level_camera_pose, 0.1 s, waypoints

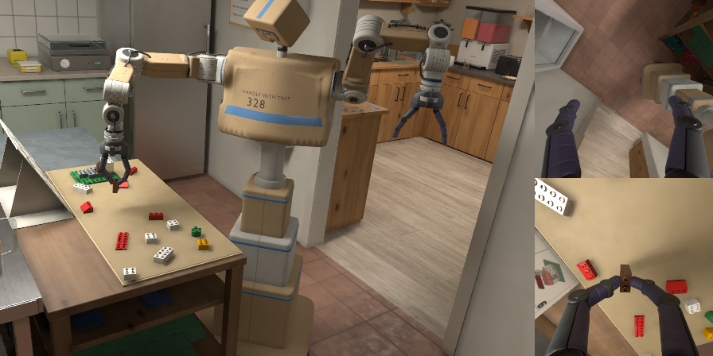R -452 717 1586, 0 100 -1, 100 0 8, 9, tips 0 -10 145, 0 15 145. L 514 447 1505, 0 100 0, -98 0 20, 126, tips 0 75 146, 0 -74 147. Base. Camera 831, 3 38 92, 100 -9 0
R387679646500600499600500508009t500500500i500500500 L629612626500600500402500520126t500500500i500500500 B500500500

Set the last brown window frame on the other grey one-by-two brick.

R381676655500600500597500474000t500528483i500459473
